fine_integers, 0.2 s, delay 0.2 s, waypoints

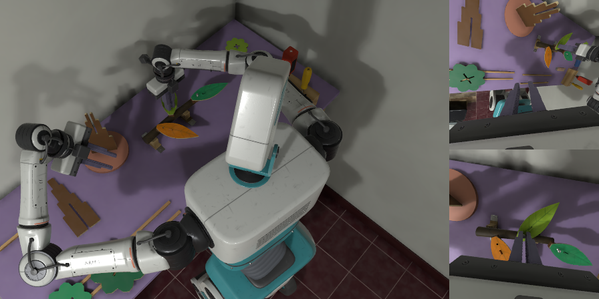R 576 -67 99, 0 0 -100, 17 -99 0, 8. L 385 241 312, -10 -50 -86, 52 -76 39, 24. Base. Camera -269 353 1422, 38 -31 -87, -60 -80 2
57628,-6699,9901,31298,2693,26,782,38466,24109,31178,25545,6807,-3134,2382,0,0,0

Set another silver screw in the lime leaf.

57627,-6699,9701,31307,2819,121,1982,38462,24064,31144,25471,6809,-3090,2382,48,-13,-5
